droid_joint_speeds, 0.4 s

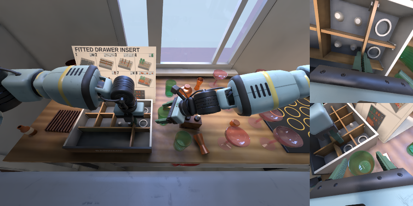R joints -49 143 54 123 51 -20 42, 457 -34 79, 26 65 -71, 93 -37 0, 85. L joints 118 30 -103 115 -95 78 84, 426 99 52, 0 0 -100, -1 -100 0, 5. Torso joints 396. Base. Head 0 52. Camera 193 0 493, 62 0 -79, 0 -100 0

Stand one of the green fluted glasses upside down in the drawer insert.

[-0.01, -0.01, 0.00, -0.01, -0.01, 0.02, 0.00, 0.59, -0.02, -0.01, -0.02, -0.02, -0.03, -0.02, 0.00, 1.00, 0.000, 0.000, 0.000, 0.000, 0.00, 0.00]
